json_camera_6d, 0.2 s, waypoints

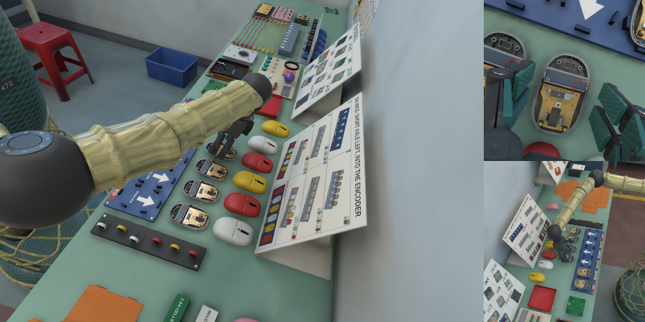R -64 -55 822, -43 53 74, 25 -71 66, 74. Camera 632, 13 -65 -75
{"arm": {"position": [-0.064, -0.055, 0.822], "rotation": [-0.869, -0.465, -0.169, 0.253, -0.712, 0.655], "gripper": 0.074}}

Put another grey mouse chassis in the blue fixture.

{"arm": {"position": [-0.066, -0.049, 0.831], "rotation": [-0.869, -0.465, -0.169, 0.253, -0.712, 0.655], "gripper": 0.074}}
